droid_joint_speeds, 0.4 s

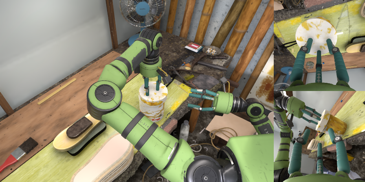R joints 15 5 -30 125 -123 51 4, 420 124 143, 33 94 3, 81 -27 -53, 58. L joints 124 53 -110 94 110 -96 99, 476 284 157, 0 0 -100, -87 50 0, 46. Torso joints 368. Camera -149 359 754, 72 -2 -70, -7 -100 -5

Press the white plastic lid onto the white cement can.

[0.00, 0.00, 0.00, 0.01, 0.00, 0.00, 0.00, 0.43, 0.00, 0.02, 0.00, -0.01, -0.01, -0.01, -0.03, 0.55, 0.000]
